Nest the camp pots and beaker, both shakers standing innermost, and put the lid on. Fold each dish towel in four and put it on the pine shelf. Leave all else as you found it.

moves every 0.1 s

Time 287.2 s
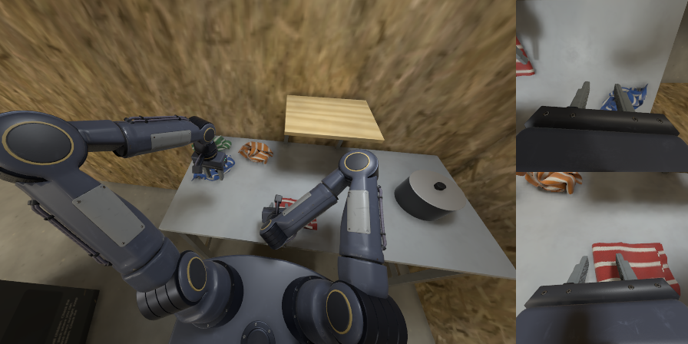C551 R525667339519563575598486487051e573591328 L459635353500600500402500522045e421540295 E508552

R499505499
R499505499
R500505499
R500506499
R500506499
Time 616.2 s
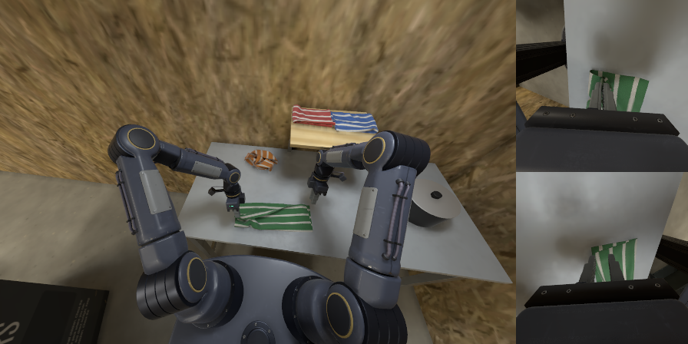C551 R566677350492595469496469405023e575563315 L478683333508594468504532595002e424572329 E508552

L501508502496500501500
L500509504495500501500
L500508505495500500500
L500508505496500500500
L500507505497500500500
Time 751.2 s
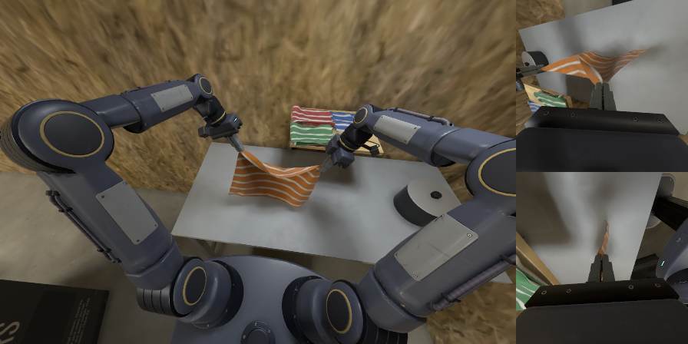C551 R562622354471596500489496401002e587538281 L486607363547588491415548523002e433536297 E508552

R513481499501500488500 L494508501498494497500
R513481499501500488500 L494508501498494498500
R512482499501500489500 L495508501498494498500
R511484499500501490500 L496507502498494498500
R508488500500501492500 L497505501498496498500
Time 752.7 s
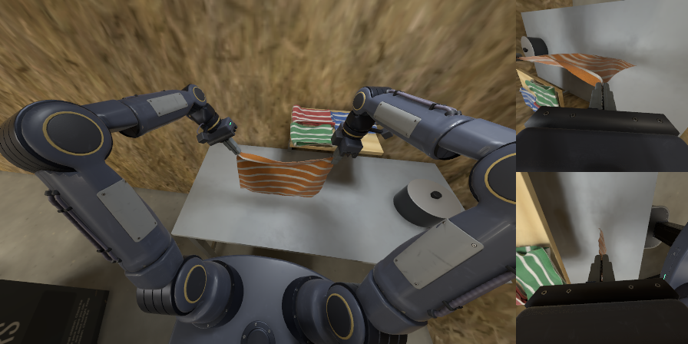C551 R569612355493600501488500401002e583535278 L483612365552585494416553510002e431537297 E508552

R502505509 L501505510500500501500
R503507513500500499500 L501506514
R504508516 L502507517500500501500
R504508517 L501508518
R505509518 L502509518501500501500
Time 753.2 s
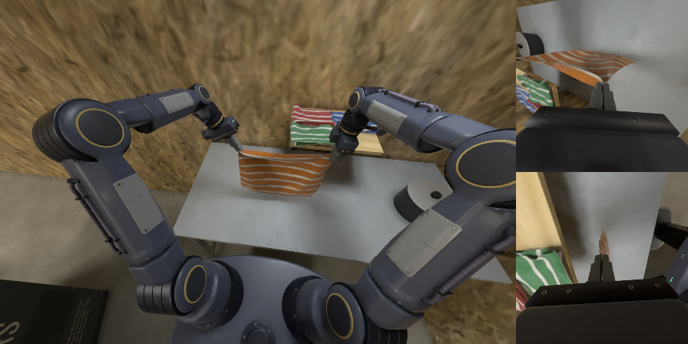C551 R571616362494600501488500401002e582538285 L484616373551586493415552510002e433541305 E508552

R504509518 L502509518501500501500
R504510516500501499500 L502509517
R503510513e494508515 L501509513500500501500
R502512507501500499500 L500511507
R500512500 L500513500
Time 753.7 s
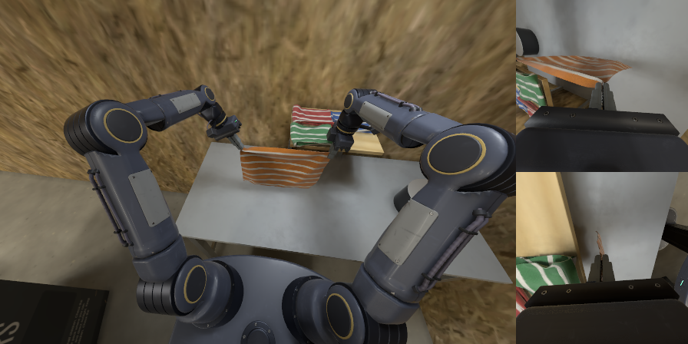C551 R573621369495600501487500401002e580542292 L484621380550587493414550511002e435545312 E508552

R499515490 L498514491
R498515485502500500500 L498515485
R498516481 L497516481
R498516480502500500500 L497516480
R497517480502500500500 L497517480
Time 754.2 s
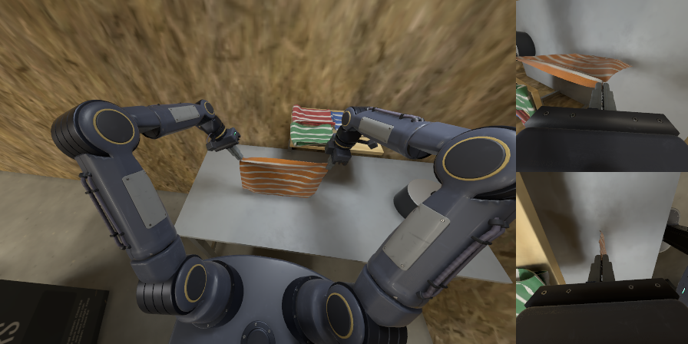C551 R572630361495600504488503401002e582540288 L483629373550586494414550511002e433544310 E508552

R497517480502500500500 L497517480
R497517480502500500500 L497517479
R497517479 L497517479
R497517479502500499500 L497517479
R498516480 L497516480
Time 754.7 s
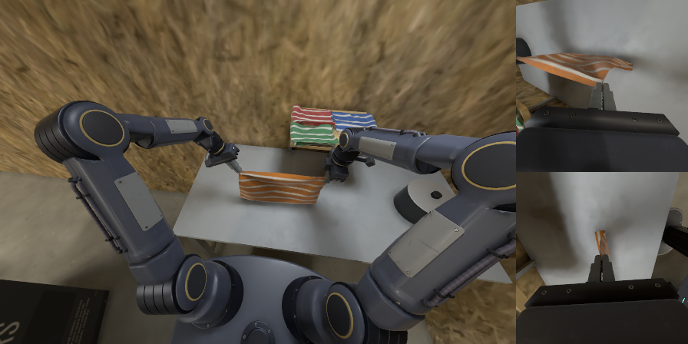C551 R570639351496600507488506401002e583537283 L482639363550586494414550511002e430543306 E508552

R498516480502500500500 L497516480
R498516480502500500500 L498517480
R497517479 L498517479
R497517479501500500500 L497516479
R497516478 L496515479
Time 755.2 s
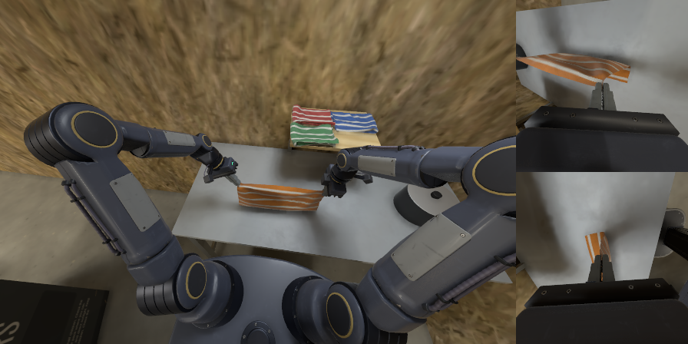C551 R569647342496599509488508401002e583536280 L481647354550586494414550511002e428542305 E508552

R497515478500501500500 L497515478
R497514478499501500500 L497514477
R497514478498500500500 L497514477
R497514477 L497514478
R497514477499500500500 L497514478
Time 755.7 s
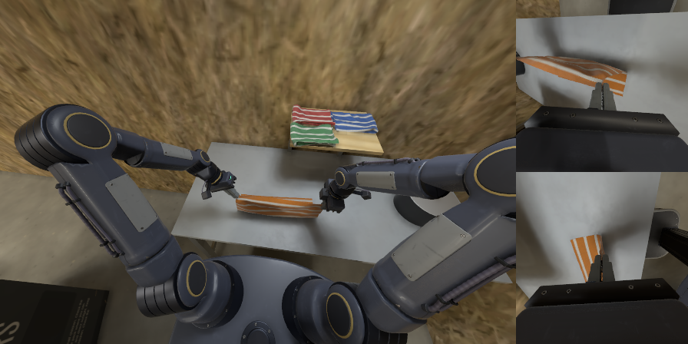C551 R568656330496600507487507401002e583536279 L479655342550586494414550511002e426543304 E508552

R497514478499500500500 L497513478
R497514478498500500500 L496514477
R497514478 L497514477
R497514477498500501500 L497514477
R497514477 L497514477
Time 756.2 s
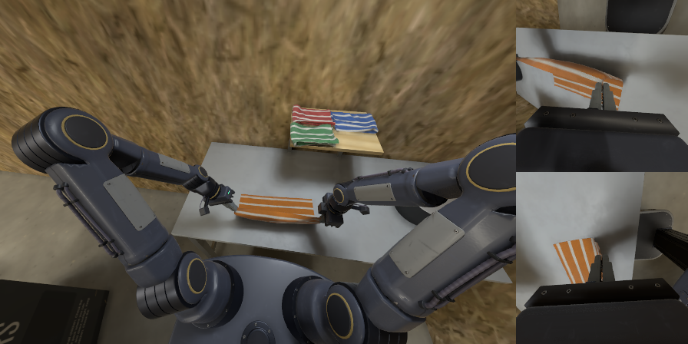C551 R566663319495600504487504401002e583536281 L478663331550586494414550511002e423544304 E508552

R497514477 L497514477
R497514478499500500500 L497514477
R497514478498500500500 L497514477
R498513479 L497513479
R498512480499500500500 L497511481
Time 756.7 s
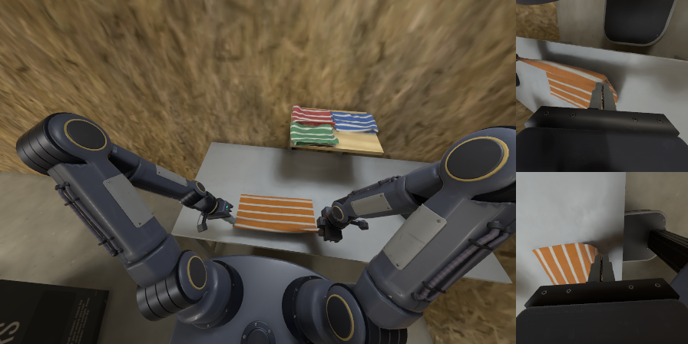C551 R565671309495600502487501401002e581538285 L476670320550586494414550511002e418548306 E508552

R498508486499500500500 L498508486
R499505491 L499505491
R500502495
hold
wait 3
R500500500
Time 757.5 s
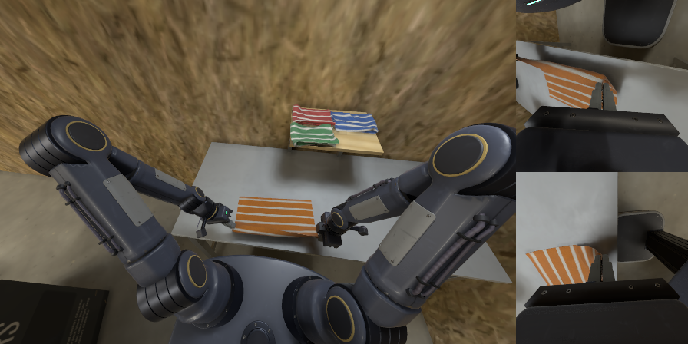C551 R565673306495600501487500401002e579539288 L476672317550587494414550511002e416550307 E508552

R501500500
hold
hold
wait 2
R500499502 L500499501
R500497506 L500498504
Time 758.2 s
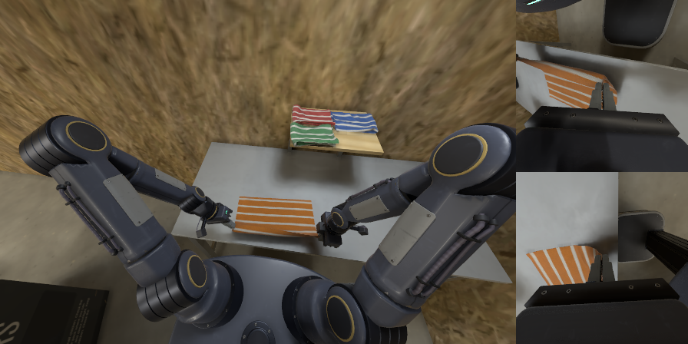C551 R565673306495600501487500401002e579539288 L476672317550586494414550511002e416550307 E508552

R501495512500499500500 L500496509500499499500
R501493517500497501500 L501494513500498498500
R501491522500497501500 L501492516500497498500
R501490525500497501500 L502491518500496498500
R502491525500497501500 L502492519500497498500
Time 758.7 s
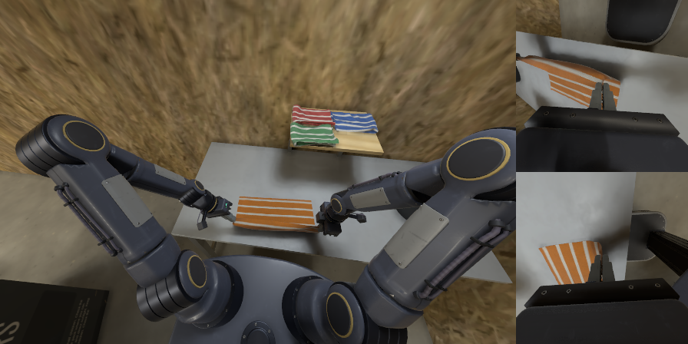C551 R565670314494600500491500400002e583539287 L476669323552585495415552508002e417549306 E508552

R502493525499497501500 L502494519500497498500
R502497524498498501500 L502498521
R501500523497499501500 L502501522500499499500
R501503523495500500500 L502503523
R501504523495500500500 L501504522
